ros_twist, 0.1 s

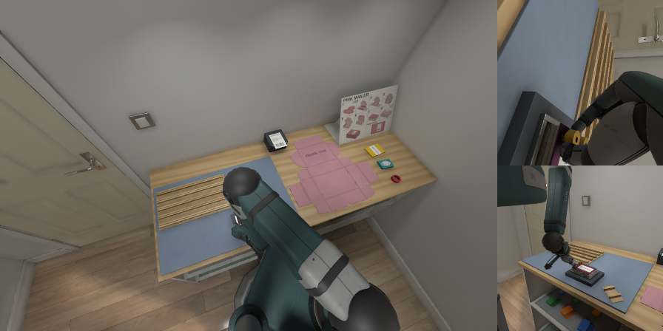R 226 346 74, 59 17 -79, -28 96 0, 4, tips 16 34 123, 15 63 125, 6 43 69. Base. Head 26 57. Camera 2 204 1023, 48 24 -84, 44 -90 0

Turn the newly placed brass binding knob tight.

twist: {linear: {x: 0.009, y: -0.002, z: -0.001}, angular: {x: -0.08, y: 0.55, z: -0.46}}
gripper: {position: 0.000}
thumb: {thumb_x: 0.000, thumb_y: 0.013, thumb_z: -0.001}
index: {index_x: 0.000, index_y: -0.010, index_z: 0.001}
middle: {middle_x: 0.000, middle_y: -0.001, middle_z: -0.010}
cmd_vel: {linear: {x: 0.000, y: 0.000}, angular: {z: 0.00}}
head: {pan: 0.00, tilt: 0.00}
